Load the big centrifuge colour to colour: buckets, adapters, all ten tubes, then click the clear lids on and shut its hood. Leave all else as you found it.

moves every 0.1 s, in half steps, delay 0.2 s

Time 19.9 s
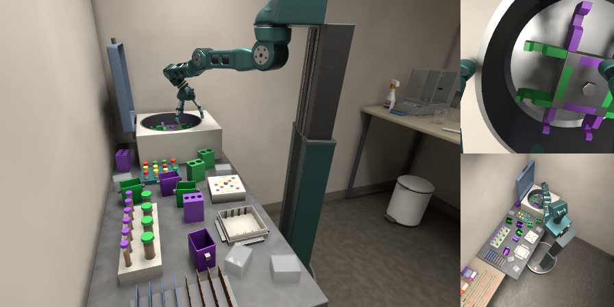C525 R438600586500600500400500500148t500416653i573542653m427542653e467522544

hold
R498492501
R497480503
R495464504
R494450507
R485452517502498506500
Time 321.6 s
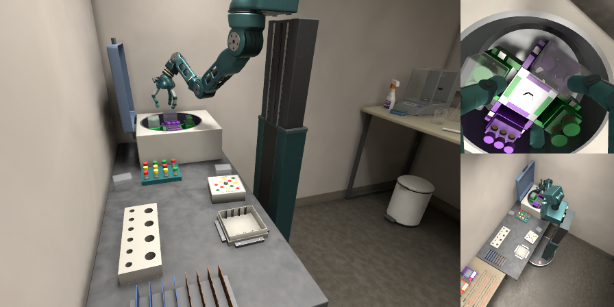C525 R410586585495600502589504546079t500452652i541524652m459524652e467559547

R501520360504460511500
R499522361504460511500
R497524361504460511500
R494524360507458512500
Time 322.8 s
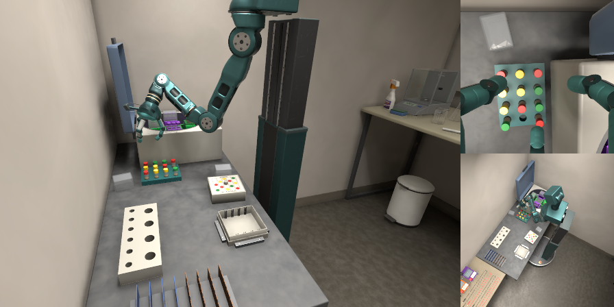C525 R403603506474597503519502598079t500452653i541524652m459524652e477581508

R443588426506468504500
R446588440504474505500
R456580459501482504500
R468570478501490502500
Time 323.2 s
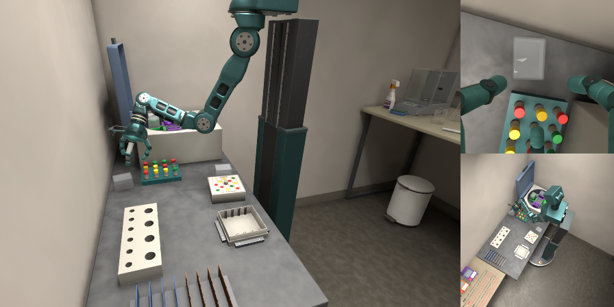C525 R392621488472596502494497600079t500452653i541524652m459524652e472580501

R478552494
R487536499
R494518500
hold
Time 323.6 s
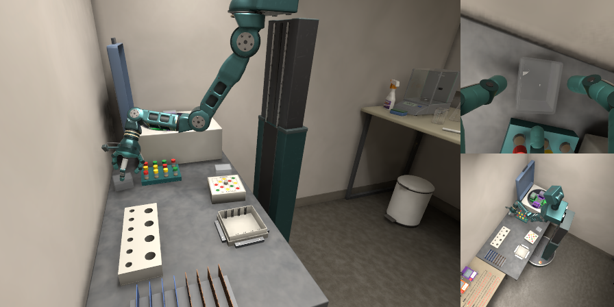C525 R386635483471596501487496599079t500452653i541524652m459524652e466577499

hold
hold
R497506503
R496514506501500502500
R494524507
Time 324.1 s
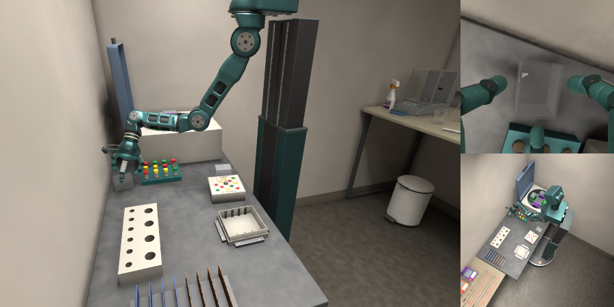C525 R385636483471596500487496599079t500452653i541524652m459524652e466577499

R495530504
R494526500
R494518500t500503500i498499501m502499501
R496510500t500505500i496498501m504498501
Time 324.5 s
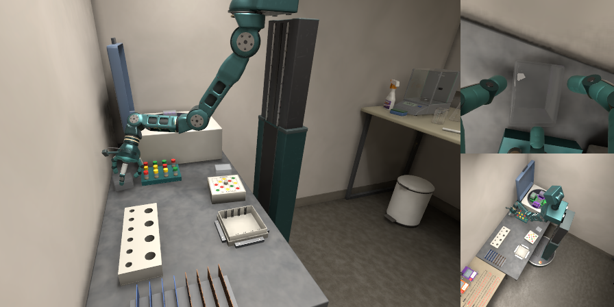C525 R384640484470595501487495599079t500452653i541524652m459524652e465576499

Rt500505500i496498500
Rt500505500i495497500m505497500
Rt500506500i495497500m505497500
Rt500501500i499500500m505497500
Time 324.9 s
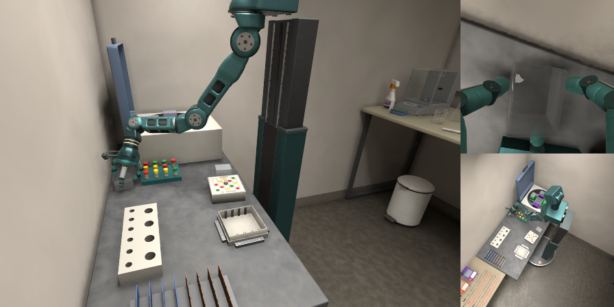C525 R383643484470595501487495599072t500456653i538522653m462522653e463575499

Rt500506498i492495498m508496498
Rt500513496i483490495m515491495
R500498500t500519494i478487492m521488492
R500488500t500518495i479488493
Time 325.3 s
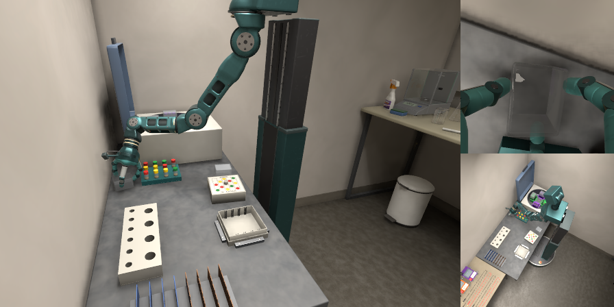C525 R383643484470595501487495599065t500459652i536521652m465520652e463575499

R500474500
R503456501
R507440506497504499500
R517424515497512497500
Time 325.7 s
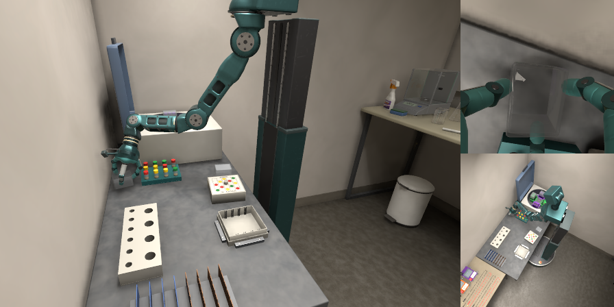C525 R383639484470595501487495599063t500459652i535520652m466519652e464575499

R530412527493520494500
R547406542491532493500
R557402553490542491500
R567406560490548491500
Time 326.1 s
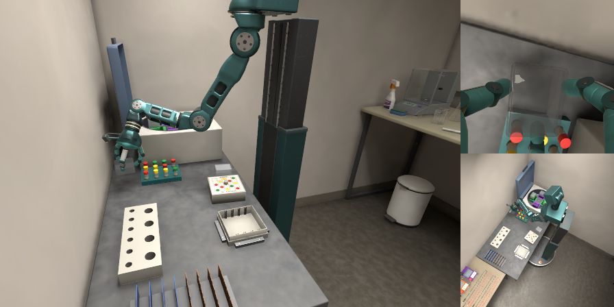C525 R388623488473596500497499600063t500459652i535520652m466519652e467578501

R568408563488550492500i481487493
R568412568488552492500i481487493
R563416572491552493500i481487493
R553428576491552493500i481487494m519488494
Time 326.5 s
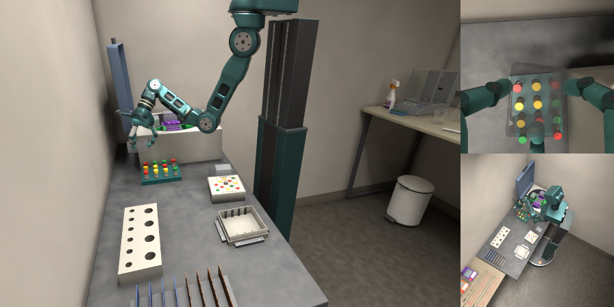C525 R401603501478597501531506595063t500459652i535520652m466519652e475581505

R541438583490552491500i481487494m518488494
R526452597491554488500i481487494m518488494
R513462609493558488500i481487494m518488494
R504472619492560486500i481487494m518488494
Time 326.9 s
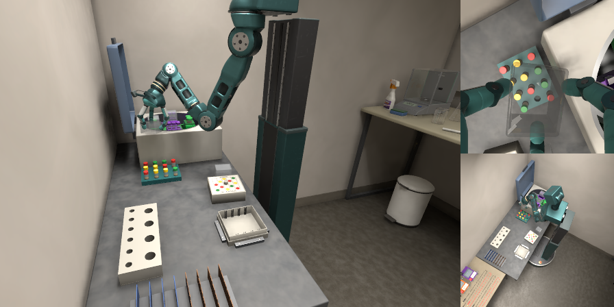C525 R412589517483599501564510577063t500459652i535520652m466519652e476581511

R497476624493562488500i481487493m518488493
R495480618496558489500i481486493m518488493
R495484607498552490500i481486494m518488494
R497486589499544492500i481486494m518488494
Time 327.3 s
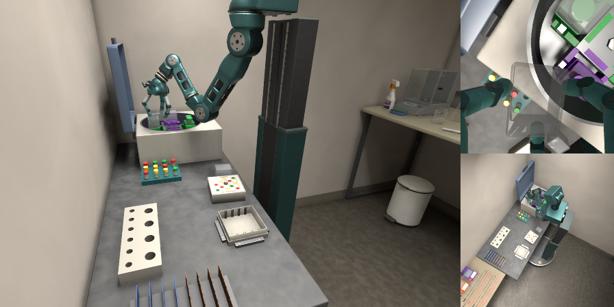C525 R412583542493600500590506542063t500459652i535520652m466519652e471575522

R496490571500536494500i481486494m518488494
R496492551500526496500i481486494m518488494
R499494535501516497500i482486493m518488493
R498496518502508499500i482486493m518487493
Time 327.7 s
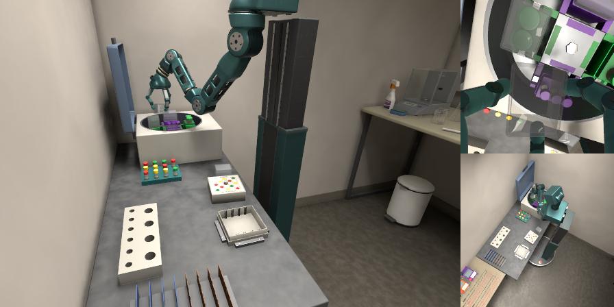C525 R412581559499600499599501513063t500459652i535520652m466519652e467569532

Ri482486494m518487494
R499500498i482486494m518487494
Ri482485494m518487494
Ri482485494m518487494
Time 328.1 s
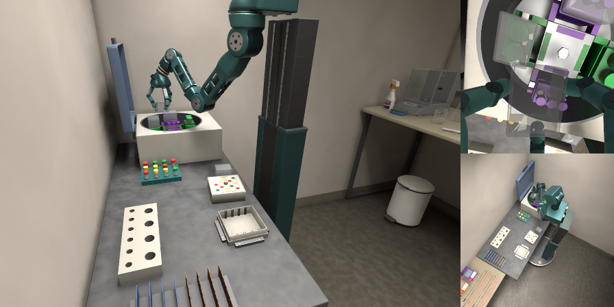C525 R411580563500600500600500508063t500459652i535520652m466519652e466568534

Rt500518495i482485493m518487493
Ri482485493m518487493 B500500497
Ri482485493m518487493 B499500490
Ri482485494m518487494 B497500478
R503500501i482485494m518487494 B495500465
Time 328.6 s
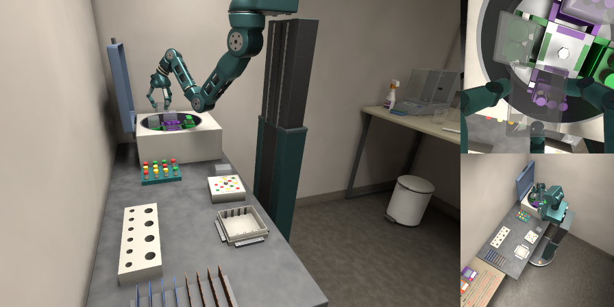C525 R412580563500600500600500508063t500459652i535520652m466519652e467568534

Ri482485493m518487493 B494500454
Ri482485493m517487493 B493500445
R501498504i482484493m517487493 B492500436
Ri483484494m517487494 B491501429
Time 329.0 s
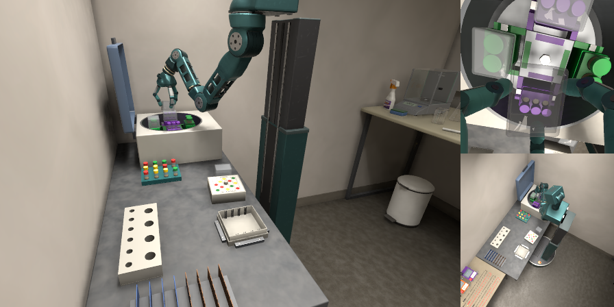C525 R419580573500600500600500499063t500459652i535520652m466519652e471568539

Ri483484494m517487494 B490501423
R502500499i483484494m517486494 B490501420
Ri483484493m517486493 B490501418
Ri483484493m517486493 B489501418
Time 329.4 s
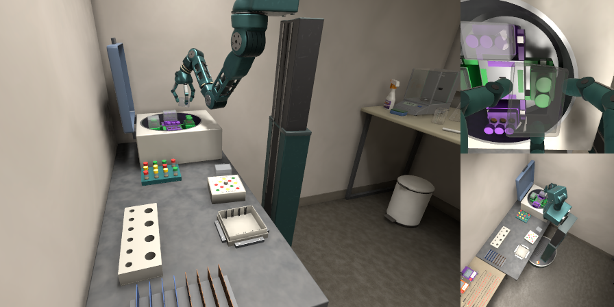C525 R438580595500600500598500479063t500459652i535520652m466519652e482568552

Ri483484493m517486494 B489501420
Ri483484494m517486494 B490501423
Ri483484494m517486494 B491501427
Ri483484494m517486494 B492501434
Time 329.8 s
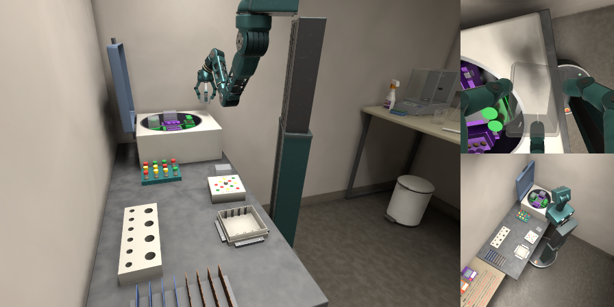C525 R469580617500600500589500455063t500459652i535520652m466519652e502568564

Ri483484494m517486494 B493501443
Ri483484494m517486494 B494500452
Ri483484494m517486494 B495500463
R497498499i483483494m517486494 B496500474
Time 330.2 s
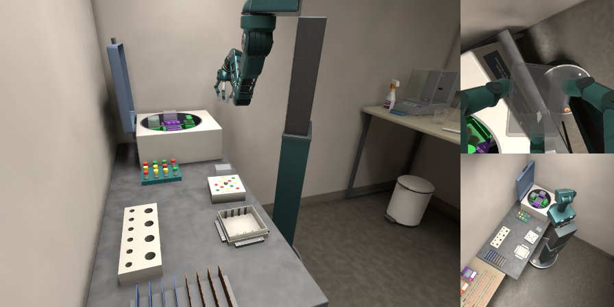C525 R491580626500600500580500440063t500459652i535520652m466519652e513568568

Ri483483494m516486494 B498500486
R496500500i483483493m516486494 B496500495
Ri483483493m516486494 B486500500
Rt500519495i483483493m516486494 B470500501
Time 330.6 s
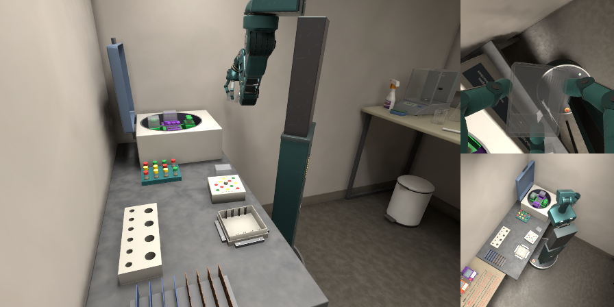C525 R503580629499600500575500434063t500459652i535520652m466519652e520568570

Ri483483494m516486494 B455500501
Ri483483494m516486494 B445500501
Rt500518495i483483493m516486494 B441500500
Ri483483493m516486494 B442500500
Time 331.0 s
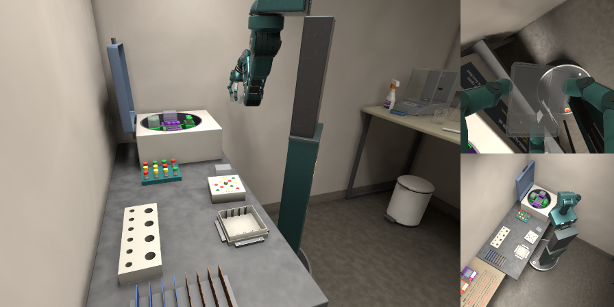C525 R511581626500600500575500434063t500459652i535520652m466519652e529568565

Rt500519495i483483493m516486494 B450500500
Ri483483494m516486495 B461500501
Ri483483493m516486494 B477500500
Rt500518495i484483493m516486494 B491500502
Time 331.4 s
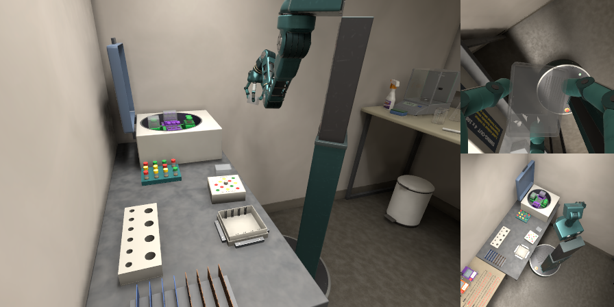C525 R537580615499600500575501434063t500459652i535520652m466519652e554568555

Ri484483493m516486494 B500500509
Ri484483494m516486494 B502500522
R494500500t500519495i484483494m516486494 B502500535
R499498496i484483494m516486494 B502500548
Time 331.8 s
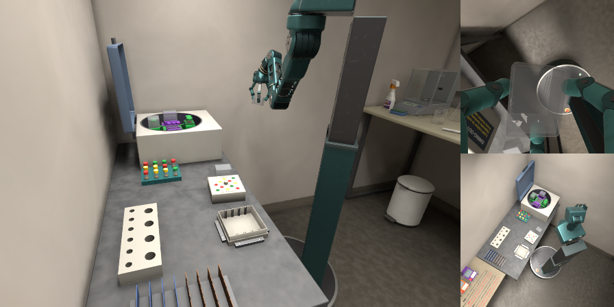C525 R539580613499600500576501435063t500459652i535520652m466520652e556568554

Rt500518495i484483494m515486494 B502500558
Ri484483494m515486494 B503500567
R497500499i484483494m515486494 B503500574
Rt500519495i484483494m515486494 B503500578
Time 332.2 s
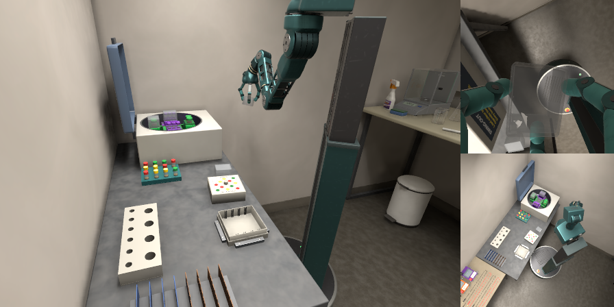C525 R522580607500600500583500445063t500459652i535520652m466520652e547568551

Ri484483494m515486495 B503500580
Rt500518495i484483494m515486494 B503500580
Ri484483494m515486494 B503500577
Ri484482494m515486495 B503500572
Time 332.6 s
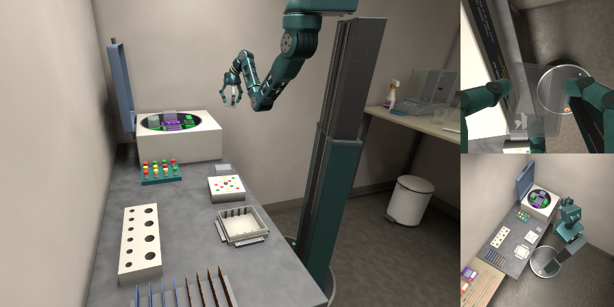C525 R496580592500600500593500464063t500459652i535520652m466520652e533568542

Rt500519495i484482494m515486495 B503500565
Ri484482494m515486495 B502500556
Ri484482494m515486495 B502500544
Rt500518495i484482494m515486494 B501500532
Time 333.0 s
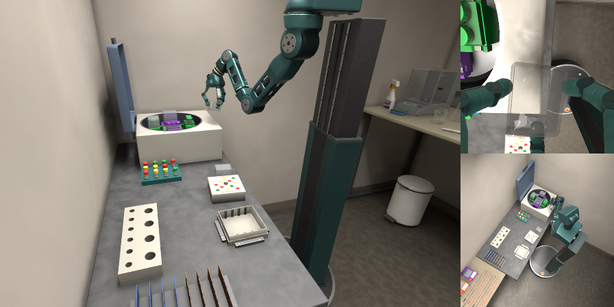C525 R476580573500600500599500485063t500459652i535520652m466520652e522568532

R503498501i484482494m515486494 B501500518
Rt500519495i484482494m515486495
R501500504i484482494m515486495
Ri484482494m514486495
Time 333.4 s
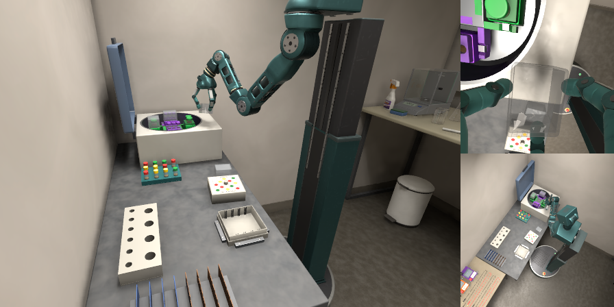C525 R467580562500600500600500495063t500459652i535520652m466520652e518568526

Rt500518495i484482494m514486495
Ri484482494m514486495
Rt500519495i485482494m514486495
Ri485482494m514486495
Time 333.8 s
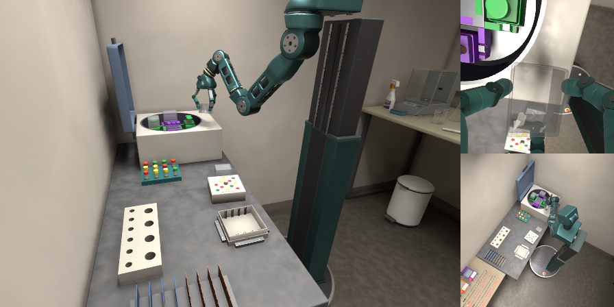C525 R468580563500600500600500495063t500459652i535520652m466520652e518568527

Ri485482494m514486495
Ri485482494m514486495
Rt500518495i485482494m514486495
Ri485482494m514486495
R493498505502500499500t500519495i485482494m514486495
R484498513506500498500i485482494m514486495
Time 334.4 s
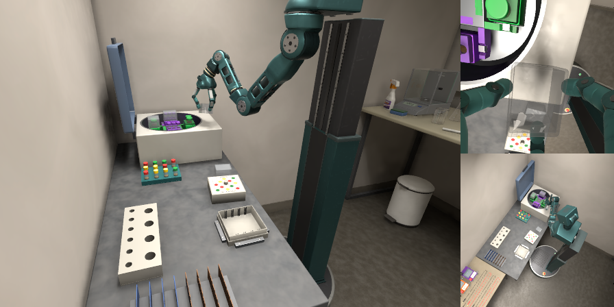C525 R468580563500600500600500495063t500459652i535520652m466520652e518568527

R469496525510500498500i485482494m514486495
R456496535514500499500i485482494m514486495
R440496545518500497500t500518495i485482494m514486495
R429498554522500496500i485482494m514486495
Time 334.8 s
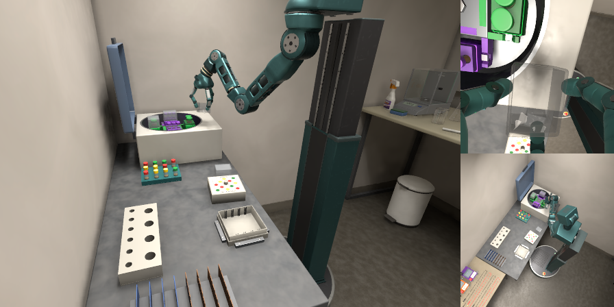C525 R463580567501600505600499495063t500459652i535520652m466520652e516566527

R428504556524500495500t500519495i485482494m514486495
R431514555524498495500i485481494m514486495
R446526543520498496500i485481494m513486495
R462536530516500498500t500518495i485481494m513486495
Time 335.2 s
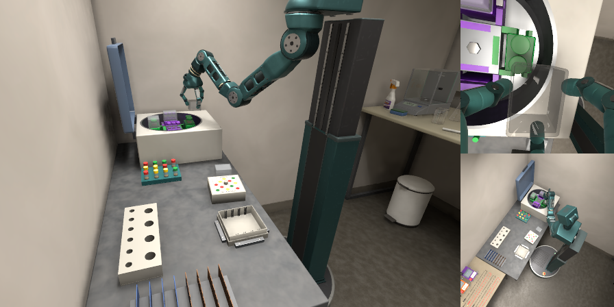C525 R449580578505598519600497494063t500459652i535520652m466520652e508559529

R479536517i485481494m513486495
R492530507505500502500i485481494m513486495
R499518503t500519495i485481494m513486495
Ri485481494m513486495
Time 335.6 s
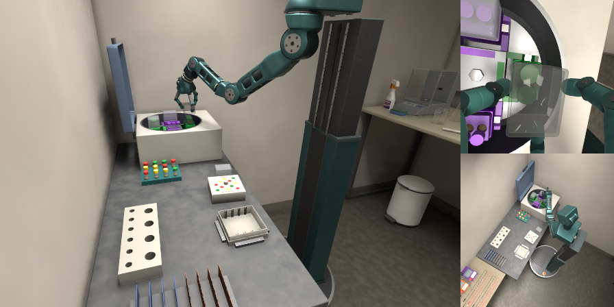C525 R442587584506596528600495494063t500459652i535520652m466520652e503556528

R500502500i485481494m513486495
Rt500518495i485481494m513486495
Ri485481494m513486495
R499504498498500501500i485481494m513486495
